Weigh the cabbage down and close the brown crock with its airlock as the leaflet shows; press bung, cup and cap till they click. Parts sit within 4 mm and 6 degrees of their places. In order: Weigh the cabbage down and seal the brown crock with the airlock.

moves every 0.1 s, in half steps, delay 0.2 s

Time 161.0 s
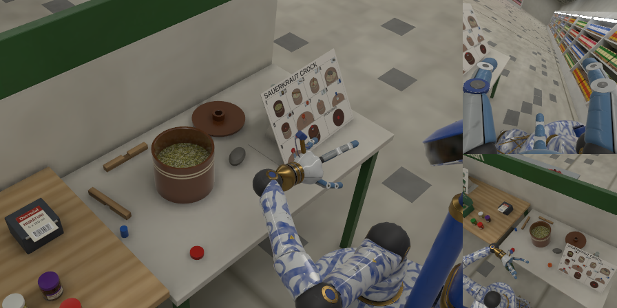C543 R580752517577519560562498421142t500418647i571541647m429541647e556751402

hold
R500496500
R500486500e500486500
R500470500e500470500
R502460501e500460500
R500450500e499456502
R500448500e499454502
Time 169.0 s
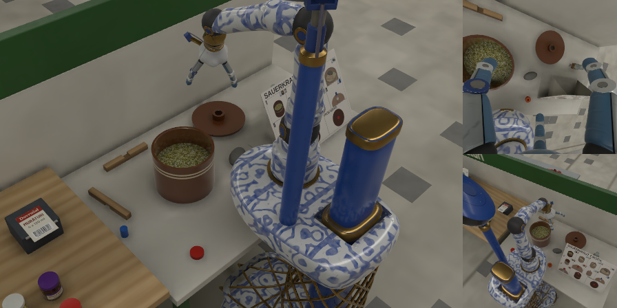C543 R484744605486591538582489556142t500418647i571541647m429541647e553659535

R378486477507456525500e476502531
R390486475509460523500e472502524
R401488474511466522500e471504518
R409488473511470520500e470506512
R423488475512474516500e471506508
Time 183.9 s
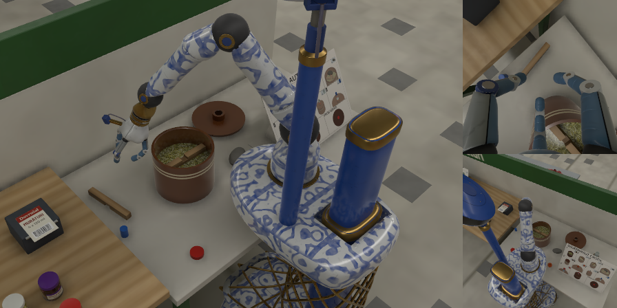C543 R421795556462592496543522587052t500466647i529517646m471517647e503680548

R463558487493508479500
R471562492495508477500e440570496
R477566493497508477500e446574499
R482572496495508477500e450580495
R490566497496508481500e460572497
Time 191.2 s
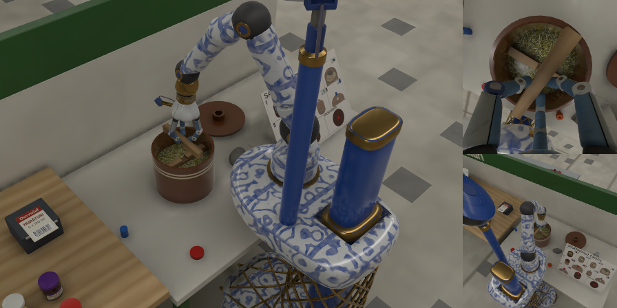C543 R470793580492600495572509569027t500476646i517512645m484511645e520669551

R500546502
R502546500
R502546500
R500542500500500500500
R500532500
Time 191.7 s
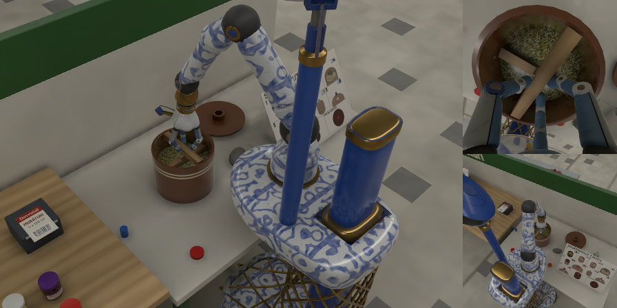C543 R471806580493600496572508569027t500476646i517512645m484511645e512674555

R500522500
R500512500
hold
Ri500497499m502498499
hold
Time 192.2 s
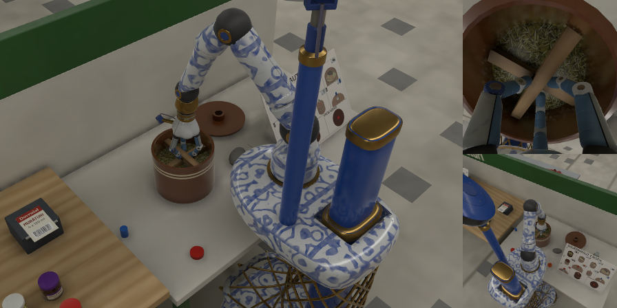C543 R470810580493600496572508569027t500476646i517512645m484511645e508678558

hold
Rt500502500i499499500m501498500
Rt500499500i499500500m500499500
Ri500501500m499500500
Rt500499500i502501500m498501500
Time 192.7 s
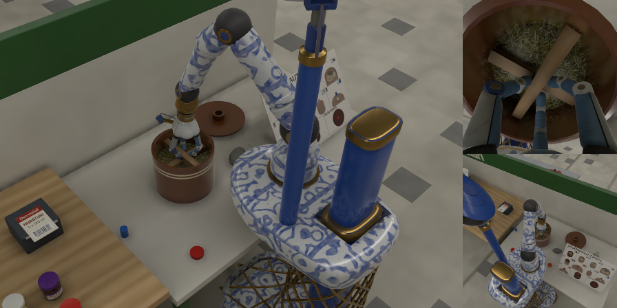C543 R470810580493600496572508569028t500476647i518512645m484511646e508677558

Rt500498500i503501500m497501500
Rt500495500i506503501m492503501
Rt500495500i506503501m492503501
Ri505502501
hold
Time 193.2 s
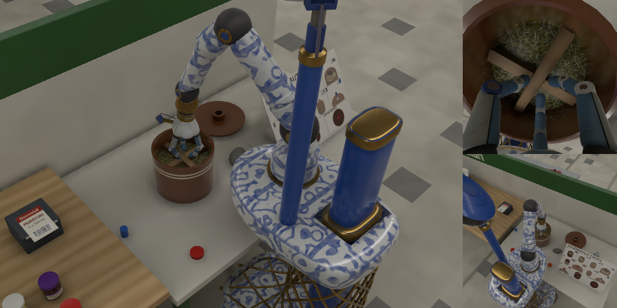C543 R470810580493600496572508569039t500471646i523514646m477514646e508677558

Ri502500500m498501500
hold
Rm499500500
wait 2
R500474500t500494500i506503500m495503500
R500446500t500488500i510506500m490506500
R499424506t500484500i514508500m486508500
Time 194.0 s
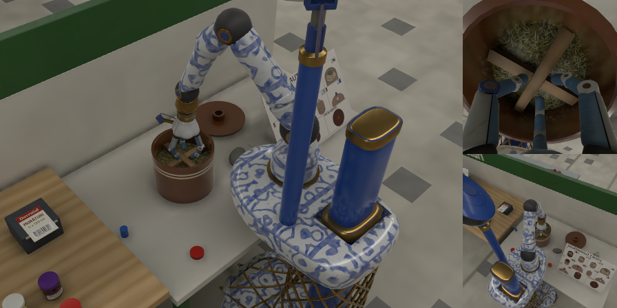C543 R470808580493600496572508569047t500468646i527515646m473516646e510676557

R494412513t500487500i512507500m488507500
R487408524502498500500
R483410534506498503500
R483420538513494512500
R483432538522492519500
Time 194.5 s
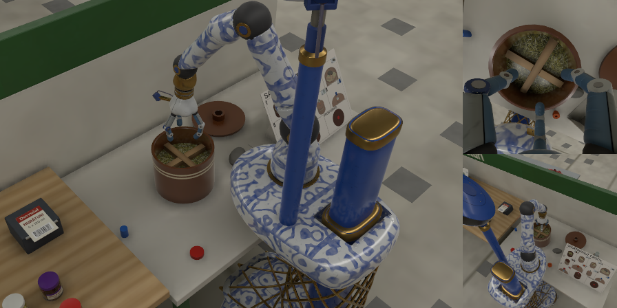C543 R468785585492600498571508570080t500452647i542524646m458524647e522668550

R485444534525492524500
R485454532527492524500
R487460533529492522500
R485460534529492522500
R482456542530490518500
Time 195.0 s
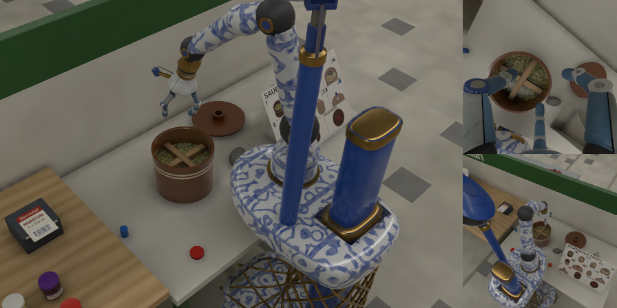C543 R463769595471594519564504577081t500451647i542524646m458524647e536662546

R477450549531488512500
R471442563528484504500
R466438570525482495500
R466442572525482497500
R468444568526482504500
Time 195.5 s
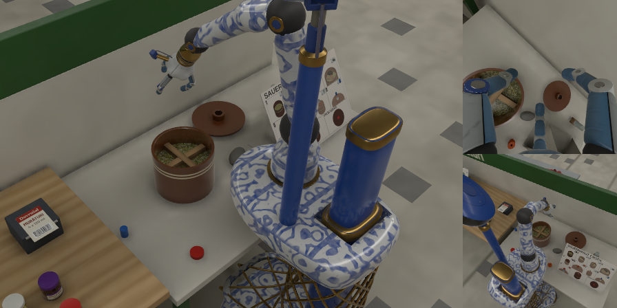C543 R456754611460584537553488584081t500451647i542524646m458524647e538662545

R471446567527482510500
R471448565528484514500
R471446565526486516500
R473448563524488515500
R479458552519492511500
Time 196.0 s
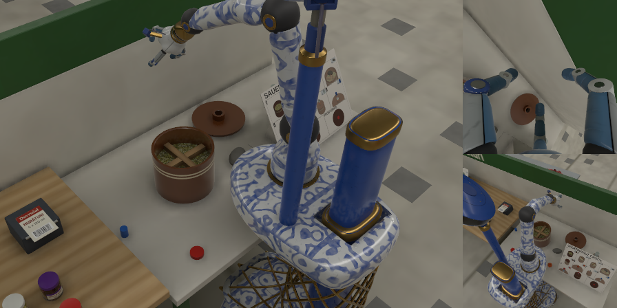C543 R447737632446568550540469586081t500451647i542524646m458524647e536663549

R485470536511494508500
R492484517
hold
hold
R500500500
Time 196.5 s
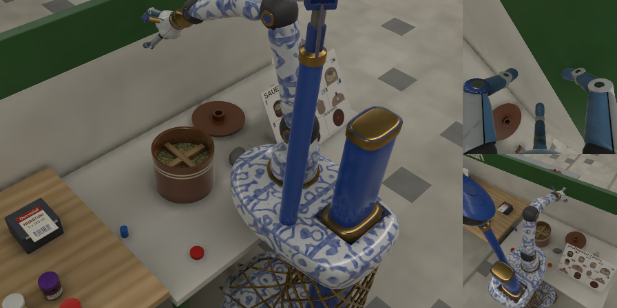C543 R444732638441562552538464585081t500451647i542524646m458524647e536663553

B499500500
B491499500
B477498500
B467497500
B467497500
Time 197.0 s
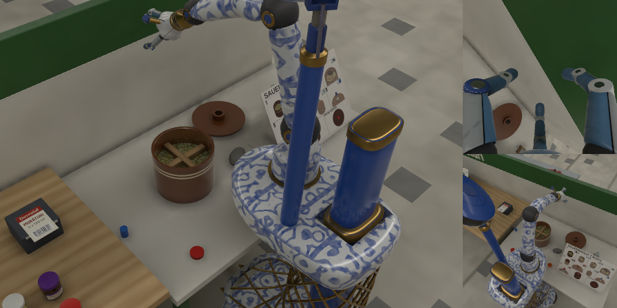C543 R447732636441562552538464585081t500451647i542524646m458524647e540663550

B478498500
hold
hold
hold
hold
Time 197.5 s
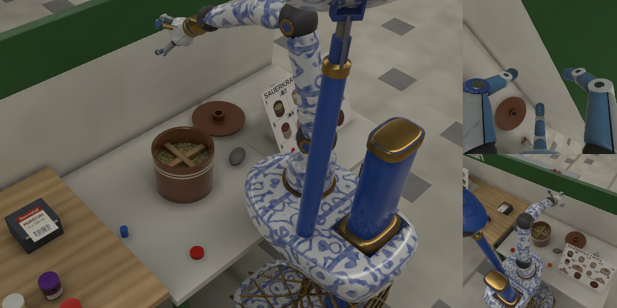C543 R454732629441562552538464585081t500451647i542524646m458524647e547663544

hold
hold
hold
hold
R517516494496502497500
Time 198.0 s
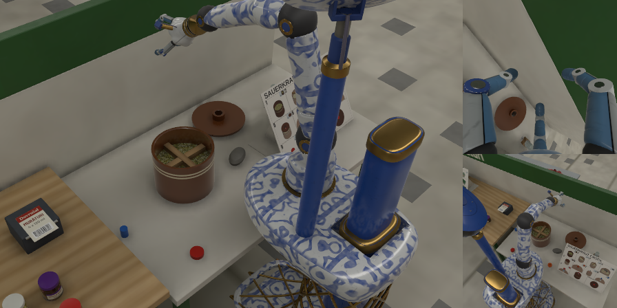C543 R454732629441562552538464585081t500451647i542524646m458524647e547663544

R536534489491506495500
R553546485485512492500
R561558482481516489500
R563562480478518487500
R563560482474520484500
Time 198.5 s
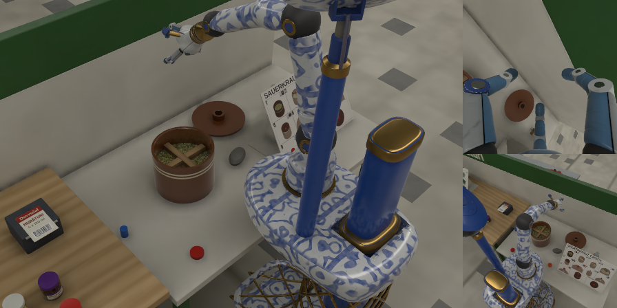C543 R465742625449570550543471585081t500451647i542524646m458524647e549663542

R561558482474520484500
R561560482477520489500
R565562481484522496500
R567566479488524500500
R565568479484524498500
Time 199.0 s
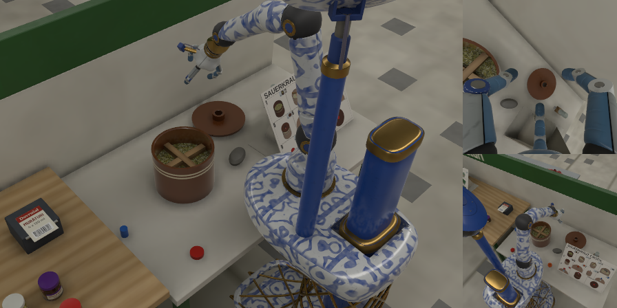C543 R483760620465583542558484580081t500451647i542524646m458524647e550662541

R561566482479522493500
R550560487473518488500
R540552489472516484500
R531546492472514482500
R529546494470510482500
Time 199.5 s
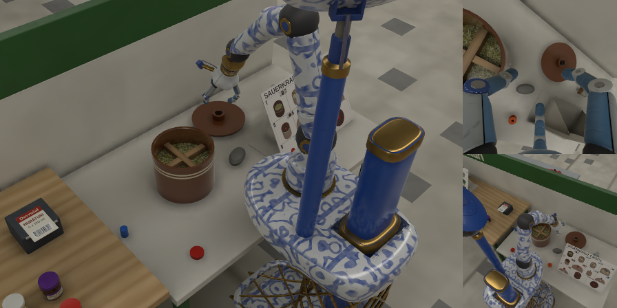C543 R499777614478593530572494569081t500451647i542524646m458524647e546664545

R529548494470510482500
R529554494472510480500
R531568492476510483500
R534580490480508487500
R534588490489504492500
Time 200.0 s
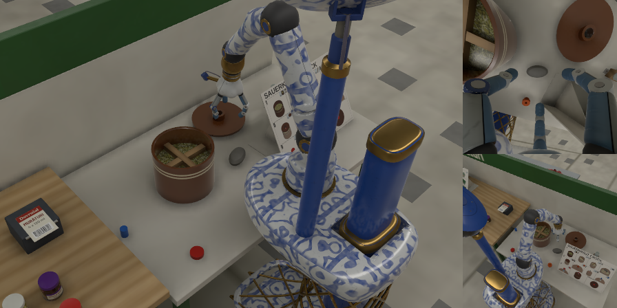C543 R508793612497600505578499563081t500451647i542524646m458524647e535672557

R529594492496502497500
R521592493
R512584498
R508564499
R504544499
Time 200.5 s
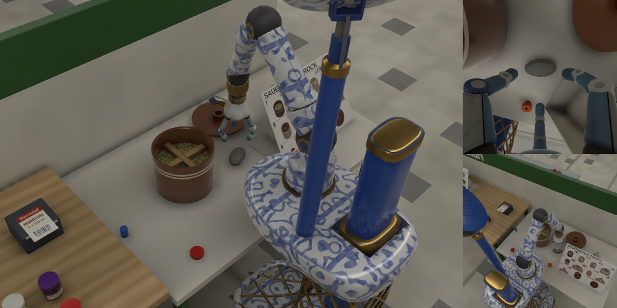C543 R515818609501600499579500561081t500451647i542524646m458524647e527684572

R500522498
R500506500
hold
hold
hold
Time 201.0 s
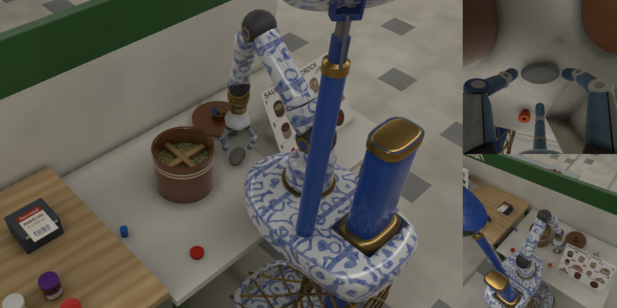C543 R515824609500600500579500561081t500451647i542524646m458524647e526688576

R498522500
R498546502502498500500
R499556504502496500500
R500554502
R500544500
R500532500
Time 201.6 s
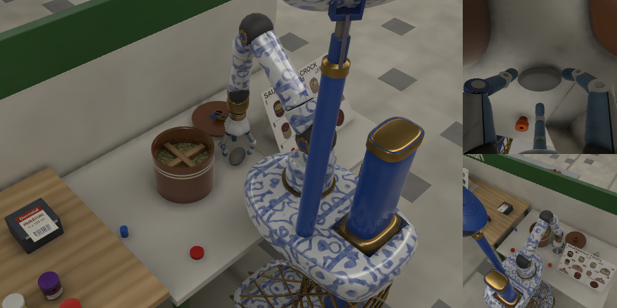C543 R515834609500600500578500562081t500451647i542524646m458524647e523696582

R500518500
hold
hold
Rt500503500i497499500m502499500
Rt500508500i493496500m507496500
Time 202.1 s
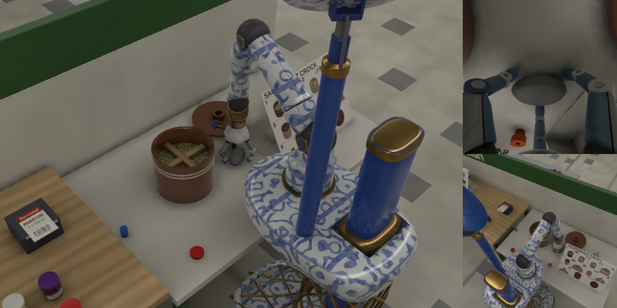C543 R515840610500600500578500562081t500451647i542524646m458524647e523700585

Rt500505500i496498500m504498500
Rt500504500i494497500m506497500
Rt500502500i499499500m502499500
Rt500505500i496498500m504497500
Rt500505500i496498500m504497500
Rt500501500i496498500
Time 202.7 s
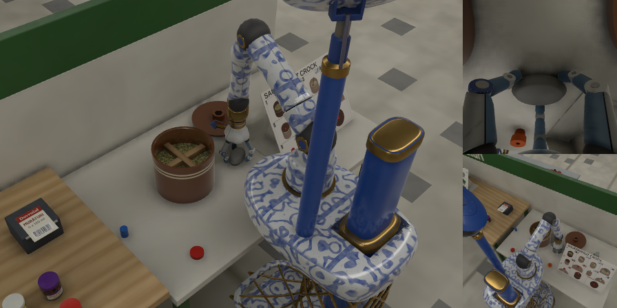C543 R515840610500600500578500562065t500460647i535520646m465520647e523700585

Rt500504499i496498499m504497499
Rt500508498i491495498m510494497
Rt500512497i487492496m515492496
Rm514492496
Ri488494497
Ri488495497m514491496
Ri488496497
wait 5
R500498498
Ri488496497m514490496
hold
hold
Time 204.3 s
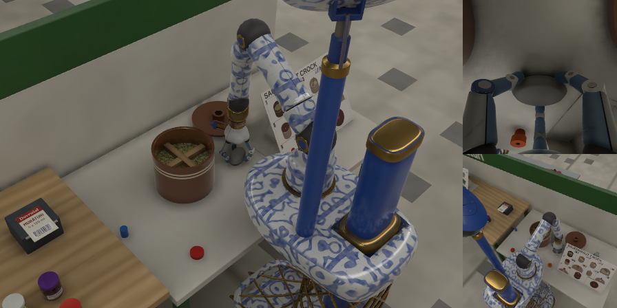C543 R515840609500600500578500562060t500462646i532518646m466520646e523700585

R500476500
R500450500
R501430496500506502500
R497414495500512500500
R493404495500514500500i488497497m513490496
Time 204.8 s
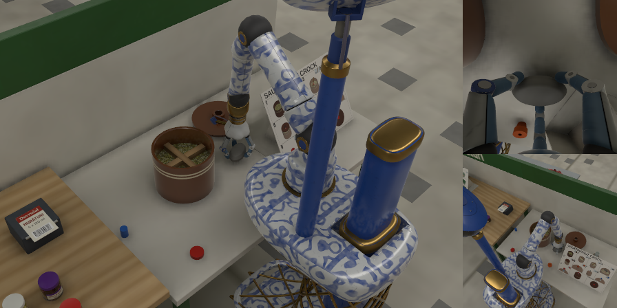C543 R515831609499600501579500561060t500462646i532518646m466519646e525692580

R487404490498514500500
R484412488498514498500
R478418485500514498500
R470424480500512500500
R465430477498512500500
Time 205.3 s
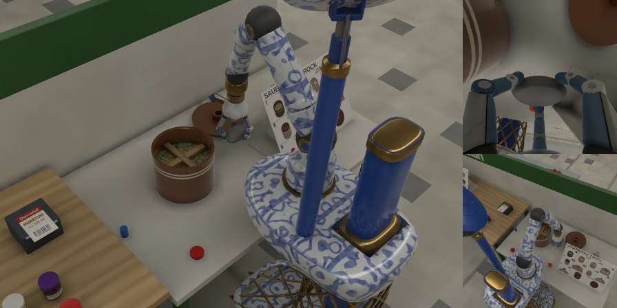C543 R511806606499600501587500550060t500462646i531519646m465519646e528677561

R461444474498510498500
R455456472500510498500
R452464469500510500500i490496498m515492496
R448472465498510500500
R439482459498510500500
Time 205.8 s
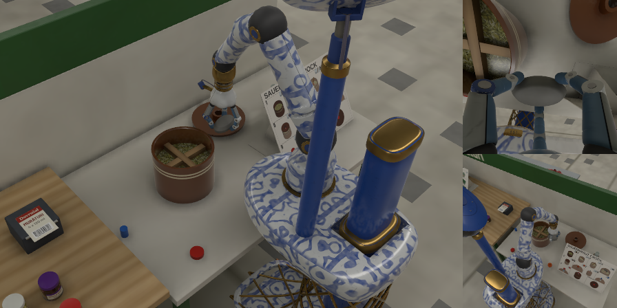C543 R499792599499600501591500540060t500462646i531519646m465519646e530671549

R430490454500512500500
R424494451500514500500
R424498447500514500500
R428504452500512500500
R435510457500512502500
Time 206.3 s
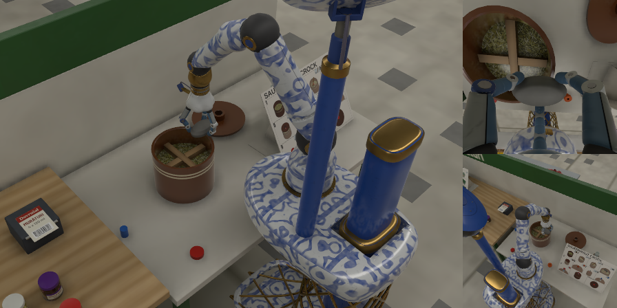C543 R478789585500600501596500528060t500462646i531519646m465520647e523673541

R454518469500510502500
R474522482
R489514492500502500500
hold
hold
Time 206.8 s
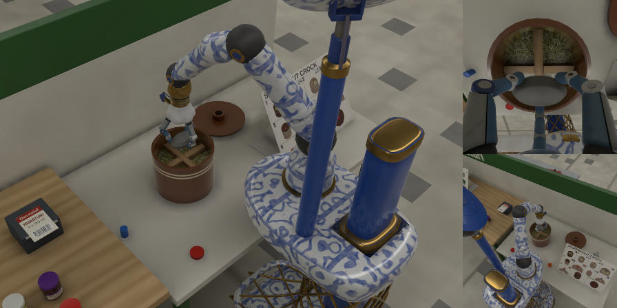C543 R469794579500600501598500522060t500462646i531519646m465520647e515678538

hold
hold
R499520504500496502500
R497542506500492502500
R497550506500494500500
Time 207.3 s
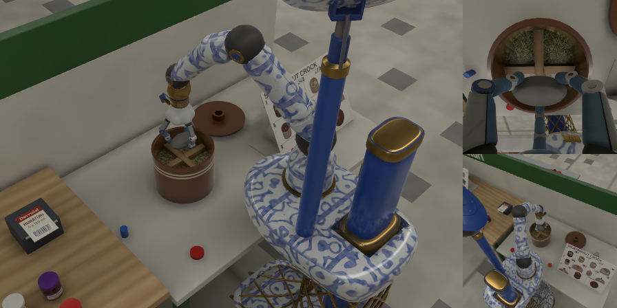C543 R469796579499600501597500523060t500462646i531519646m465520647e515678538

R500550502
R500542500
R500530498e490514515
R500512500
R502500500
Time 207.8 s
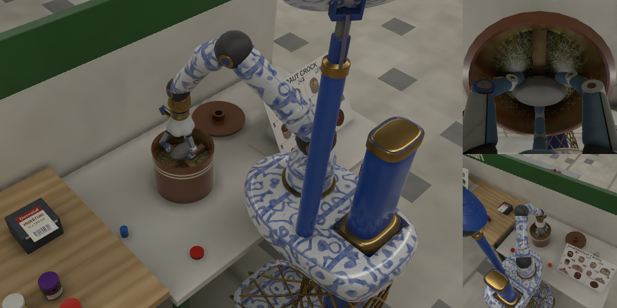C543 R468809580500600501597500526060t500462646i531519646m465520647e509685542

hold
R500498500
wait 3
R500502498
R502506498500502500500t499506499i492497498m511493497
Rt500502499i497499499m504498499
